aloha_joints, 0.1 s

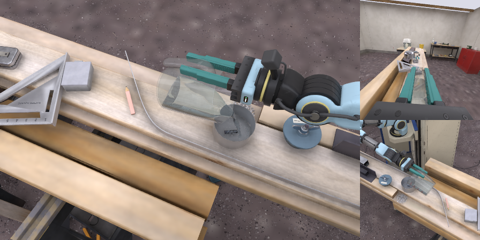R joints 70 66 86 122 129 11 -19, 752 -60 1128, 71 70 -10, 70 -71 0, 22. Torso joints 654. Camera 425 82 1599, 42 -15 -90, -37 -93 -2
[1.227, 1.144, 1.501, 2.132, 2.250, 0.192, -0.328, 0.27, 0.654]

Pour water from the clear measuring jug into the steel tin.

[1.233, 1.155, 1.503, 2.136, 2.240, 0.203, -0.333, 0.00, 0.654]
